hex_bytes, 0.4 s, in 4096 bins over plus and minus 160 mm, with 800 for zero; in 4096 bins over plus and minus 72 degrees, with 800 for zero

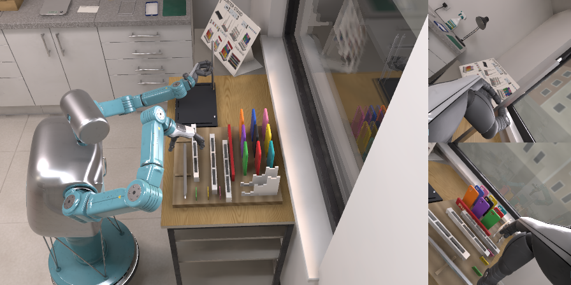R -114 1191 1043, 0 100 0, 98 0 18, 96, tips 15 -12 123, 21 106 124, 4 106 125. L -5 1296 1677, 98 -14 11, 12 4 -99, 1, tips 18 -33 107, 19 -56 107, 6 -41 65. Base. Camera 1466, 0 75 67, 100 0 0

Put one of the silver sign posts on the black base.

8008008008008008000008008008008008008008008008008008178036878137CDFFF800800800800800800800800800800800800
